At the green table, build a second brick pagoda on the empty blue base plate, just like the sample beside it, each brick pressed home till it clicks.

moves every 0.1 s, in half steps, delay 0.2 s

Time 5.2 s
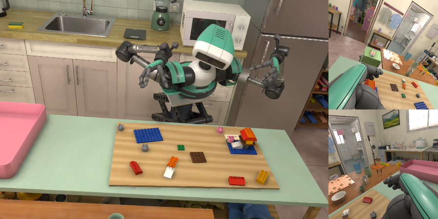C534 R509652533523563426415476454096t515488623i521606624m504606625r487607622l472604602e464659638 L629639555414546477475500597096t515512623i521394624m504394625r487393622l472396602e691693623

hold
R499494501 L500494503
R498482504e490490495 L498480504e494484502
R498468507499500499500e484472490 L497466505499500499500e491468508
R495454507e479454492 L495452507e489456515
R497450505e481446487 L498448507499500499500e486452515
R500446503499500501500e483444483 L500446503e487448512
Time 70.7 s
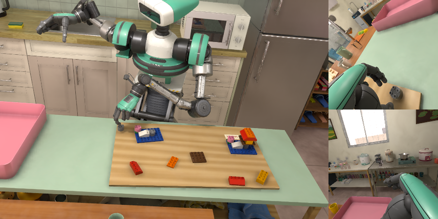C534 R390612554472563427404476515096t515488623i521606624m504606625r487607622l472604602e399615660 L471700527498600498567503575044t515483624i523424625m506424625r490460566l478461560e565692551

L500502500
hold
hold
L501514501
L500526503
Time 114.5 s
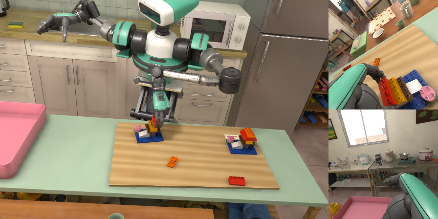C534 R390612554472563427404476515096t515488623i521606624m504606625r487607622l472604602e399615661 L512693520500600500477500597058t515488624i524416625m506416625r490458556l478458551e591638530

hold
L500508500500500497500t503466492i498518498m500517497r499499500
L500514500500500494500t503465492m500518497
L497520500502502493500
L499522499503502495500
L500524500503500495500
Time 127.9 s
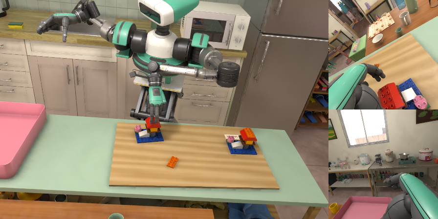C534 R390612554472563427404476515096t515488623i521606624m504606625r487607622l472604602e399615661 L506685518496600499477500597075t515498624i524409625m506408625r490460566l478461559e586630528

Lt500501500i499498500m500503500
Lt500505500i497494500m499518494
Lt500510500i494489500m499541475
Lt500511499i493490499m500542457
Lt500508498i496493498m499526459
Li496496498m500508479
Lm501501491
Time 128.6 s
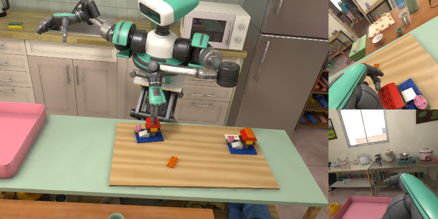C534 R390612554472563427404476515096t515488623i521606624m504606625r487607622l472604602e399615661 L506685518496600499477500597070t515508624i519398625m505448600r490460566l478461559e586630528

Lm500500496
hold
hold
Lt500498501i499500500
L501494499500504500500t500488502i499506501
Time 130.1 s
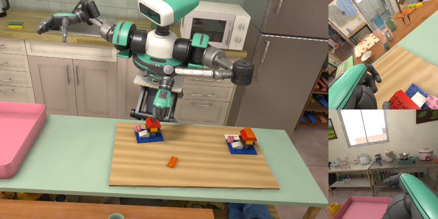C534 R390612554473563427404476515096t515488623i521606624m504606625r487607622l472604602e399615661 L511684510490599492521510597028t516483607i516424608m506456575r490460566l478461559e607631538

L516510475490536501500t500496499i500504499r500500499
L516510475490536501500t500500499i500500501r500500501
L516512475489536499500t500501500i500499500m500500501
L517512474490536498500i500499500
L517512474490536498500
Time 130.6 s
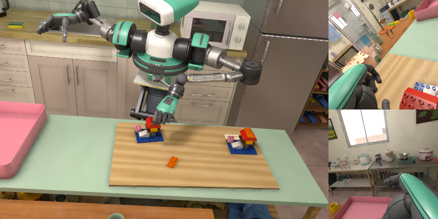C534 R390612554473563427404476515096t515488623i521606624m504606625r487607622l472604602e399615661 L515686504487598488549517585023t516480606i516426608m506456574r490460566l479461559e617633545

L516512475490536495500
L516514475492536494500
L516514475492538494500
L517516474493538493500e501488501
L516516473495536491500
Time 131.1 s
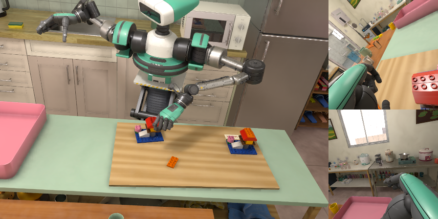C534 R390612554472563427404476515096t515488623i521606624m504606625r487607622l472604602e399615661 L519690497486598484575521562025t516481607i516426608m506456575r490460566l479461559e622634551

L515514471495536491500
L514516474498538491500
L516518475501538489500
L514518474502536490500
L514518474504536489500
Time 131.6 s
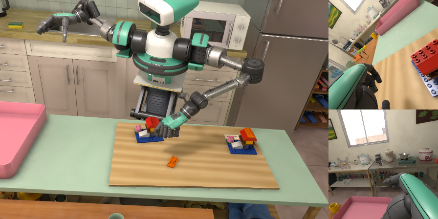C534 R390612554472563427404476515096t515488623i521606624m504606625r487607622l472604602e399615661 L523695490489598485593515532025t516481607i516426608m506456575r490460566l479461559e621633549

L514518474506538489500
L513518472508538491500
L512520474509536489500
L513520475510534491500
L514522474510534491500
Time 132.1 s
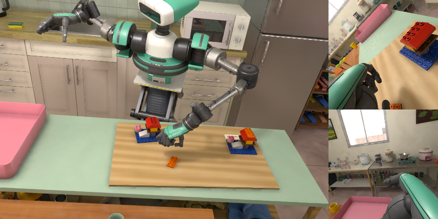C534 R390612554472563427404476515096t515488623i521606624m504606625r487607622l472604602e399615661 L527700483495600494600505499025t516481607i516426608m506456575r490460566l479461559e613637542

L514526474512534492500
L511526477512532492500e433512466
L510526481510526494500e435510472
L508522485507518496500
L506520492504512499500
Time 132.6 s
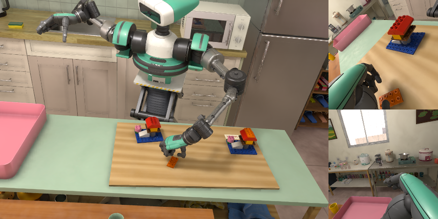C534 R390612554472563428404476515096t515488623i521606624m504606625r487607622l472604602e399615660 L531707476502600506594500467025t516481607i516426607m506456575r490460566l479461559e594642531

L503514497
hold
hold
hold
L500510500500502500500
L499520501
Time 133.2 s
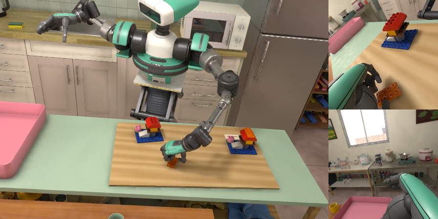C534 R390612554472563427404476515096t515488623i521606624m504606625r487607622l472604602e399615661 L532710475503600508592500462025t516481607i516426607m506456575r490460566l479461559e589644530

L499522501
L500518500t500498500i500503500
L500512500t501495500i501505500
L500508500
L500504500i501505500
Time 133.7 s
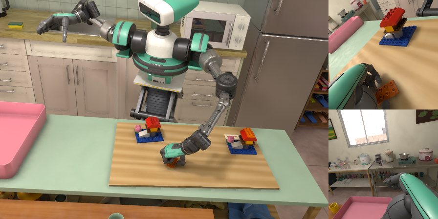C534 R390612554472563427404476515096t515488623i521606624m504606625r487607622l472604602e399615661 L532715475503600508592501461022t516479607i517428607m506456575r490460566l479461559e588647529

Li500505500
Lt500498500i500505500
Lt500497500i499500500
Lt500499499i500502499m500500499r500500499
Lt500498498i501504498m500500498r500500498l500500499
Lt500497498i501506498m500500497r500500497l500500498
Lt500496499m500500497r500500497l500500497
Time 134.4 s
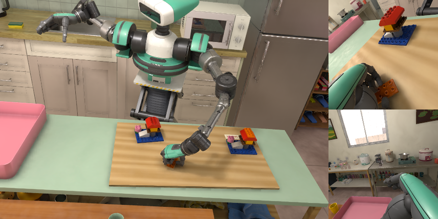C534 R390612554472563427404476515096t515488623i521606624m504606625r487607622l472604602e399615661 L532715475503600508592501461016t517476607i517433608m506456574r490460566l479461559e588647529

Li501506498m500500497r500500497
L500498500t500495498i501507497m500500497l500500498
L500494500m500500497r500499498l500499498
L500484503497500500500t500494497i501508497r500499498
L497474508496498501500
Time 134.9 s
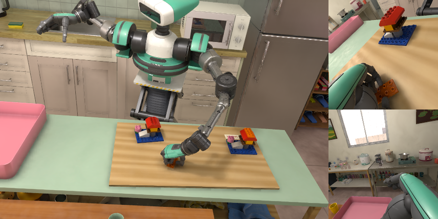C534 R390612554472563427404476515096t515488623i521606624m504606625r487607622l472604602e399615661 L532715475503600508592500461016t517475607i517433608m506456569r490460562l479460555e588647529

L492462521490492504500t500492497i501509497m501500498r500499498l500500499
L485450532484488506500i502510496l500500498e573464526
L480442544480482510500
L475440557479478513500t500490496i502511495m500499498r500499498
L468436566484476515500
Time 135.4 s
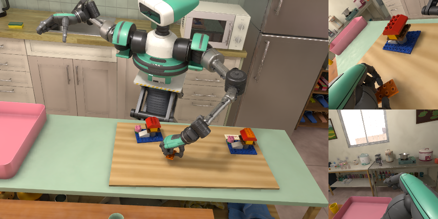C534 R390612554472563427404476515096t515488623i521606624m504606625r487607622l472604602e399615660 L529706480500600499595500467015t517475607i517433608m507456566r490458559l478459553e598641533

L464436571491474514500t501489495i502512494m500499498l500499499
L461440574504472510500
L460446573512472508500i502513494m500500499r499499498l500499499e520468520
L460454570518472503500e509468510
L463462567521472497500
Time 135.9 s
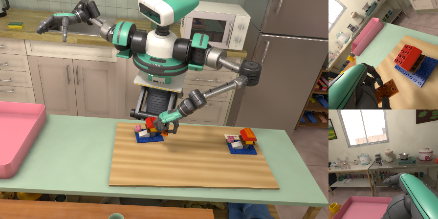C534 R390612554472563427404476515096t515488623i521606624m504606625r487607622l472604602e399615660 L520689497492599489599507492016t518475607i517433608m507455564r490458557l478459552e616634544

L463476564522472494500
L465488560522474494500
L471510549517478495500
L479530537512484495500
L489532521
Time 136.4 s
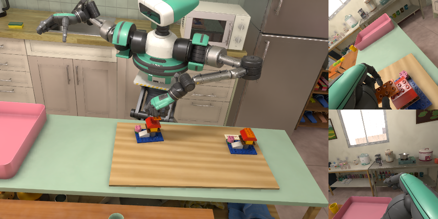C534 R390612554472563427404476515096t515488623i521606624m504606625r487607622l472604602e399615660 L510683515496600505598503518016t518475607i517433608m507455563r489457556l478458551e615627545

L497522508501496499500
L500512503
L500504500
hold
hold
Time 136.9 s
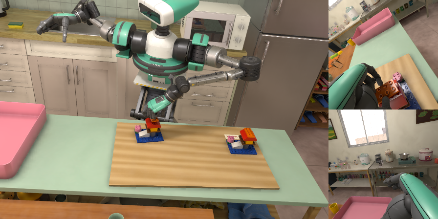C534 R390612554472563427404476515096t515488623i521606624m504606625r487607622l472604602e399615660 L508689519497600508597501524016t518475607i517433608m507455563r489457556l478458551e613627543

L500508500504506502500
L503516500507512502500
L503514500e497506497
L500508500e499500499
L500506500e500496500
L500508500t499489495m500500499
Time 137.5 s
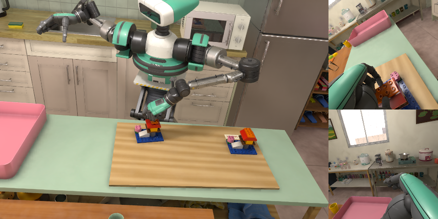C534 R390612554472563427404476515096t515488623i521606624m504606625r487607622l472604602e399615660 L509691519497599512598501519016t518475607i517433608m507455563r489457556l478458551e613629542

L500504500
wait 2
L500502500t499494498i501507498
L500500500t500499500i500501500
L500498500t500501500i500499500
L500496500t500502500i500498500
L500490500t500503500i500497500
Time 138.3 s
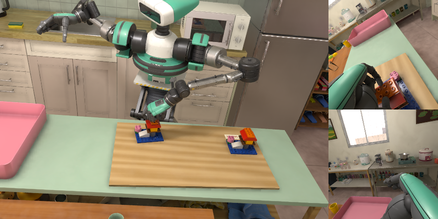C534 R390612554472563427404476515096t515488623i521606624m504606625r487607622l472604602e399615660 L508692519497599511598501519016t518475607i517433608m507455563r489457556l478458551e613629542

L500486500t500496499i501504499m499501512r501503510l501503508
L501486501487502498500t500489499
L501488501476502494500t500488499i500505500
L501492501482500495500i500505501
Li500505500
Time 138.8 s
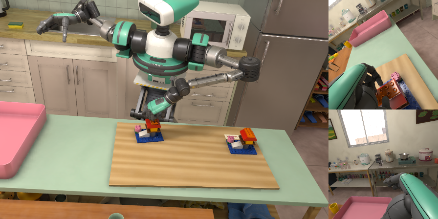C534 R390612554472563427404476515096t515488623i521606624m504606625r487607622l472604602e399615661 L509690519498600508598501518012t518473607i518435607m506457572r490460564l478461557e613628543

L500500500t500503500
Lt500502500
Lt500501500i500501500
Lt500498498i501505498m500500499r500500499
L500506500t500499500i500501500m501500500r499500500
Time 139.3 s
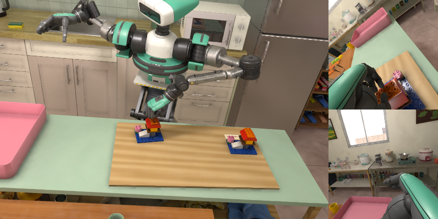C534 R390612554472563427404476515096t515488623i521606624m504606625r487607622l472604602e399615660 L509689519500600500598500518004t518467606i518440608m506456574r490460566l479461559e613626543

L500512500t500497499i500503499
L500516500t501493497i501506497m500500497r500500497l501499498
L500518500t500500501i500499501m499500501r500500501l501500500
L501520501r500500501l500500501
L503524503i499494504m500500502
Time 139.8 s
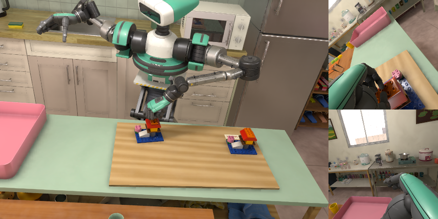C534 R390612554472563427404476515096t515488623i521606624m504606625r487607622l472604602e399615661 L508691519500600500598500518000t518462604i519446605m506457572r490460564l479461558e613627542

L503528503i498494504
L503530500t499508505i498492504
L503530500t500510506i498490505
L503524500t499511506i497487507
L503500500t500515507i497484507e500494500
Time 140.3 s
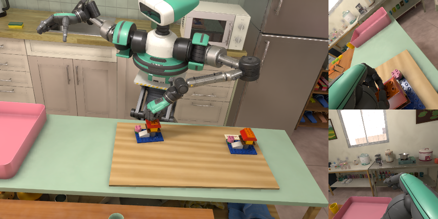C534 R391612554472563427404476515096t515488623i521606624m504606625r487607622l472604602e399615660 L508692519499600499598501518000t518462603i519445604m506457574r490460566l478461560e613628542

L506474500t500516506i497484506e501486504
L503474500t501513504i499492502e501488504
Lt500501499i501504498
Lt500494498i501507498
Lt500493497i501506498
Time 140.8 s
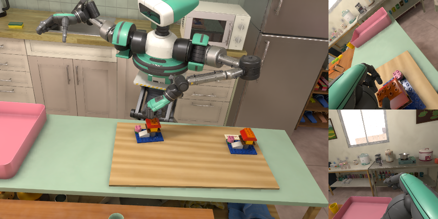C534 R390612553472563427404476515096t515488623i521606624m504606625r487607622l472604602e399615660 L509689518500600500598500518021t517478609i516428610m506457574r490460566l478461560e613626543

Lt500495498
hold
L500498500t500499499
L499492501t499507500i499493500
L497482503500498500500t498512501i498488500
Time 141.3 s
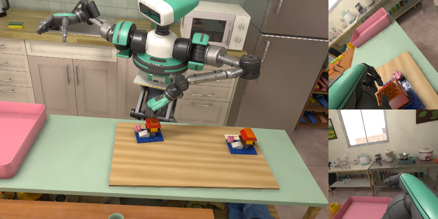C534 R390612554472563427404476515096t515488623i521606624m504606625r487607622l472604602e399615661 L509689519500600500598500518010t517471606i518435608m506457574r490460566l478461560e613626543

L491468511499494501500
L477456526498488504500t499507501
L462446542497482508500t500502500
L447444558495476510500t499506506i499494506
L441448566495472510500t499508508i499495507e460452485
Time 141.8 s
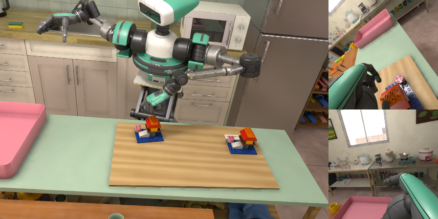C534 R390612554472563427404476515096t515488623i521606624m504606625r487607622l472604602e399615661 L505681522498600499597502525028t516483607i516423608m506457574r490460566l478461560e612622543

L444458560495472510500i499494507
L455470548497476508500t500503503
L470480532498484507500
L483488520498492504500
L492494509500496503500
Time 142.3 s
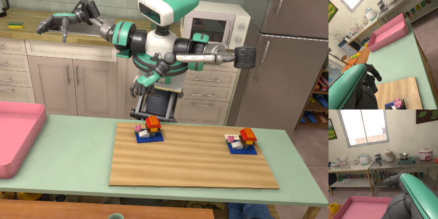C534 R390612554472563427404476515096t515488623i521606624m504606625r487607622l472604602e399615660 L492670536491599493589511544040t515491615i515416616m506457574r490460566l478461560e603613539

hold
hold
hold
hold
hold
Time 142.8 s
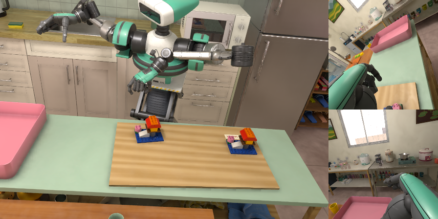C534 R390612554472563427404476515096t515488623i521606624m504606625r487607622l472604602e399615660 L489668539489599492587513548040t515491615i515416617m506457574r490460566l478461560e600611538

hold
hold
hold
hold
hold
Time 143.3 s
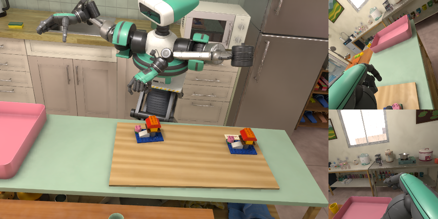C534 R390612554472563427404476515096t515488623i521606624m504606625r487607622l472604602e399615660 L490669539489599492587513548040t515491615i515416617m506457574r490460566l478461560e600611538

done
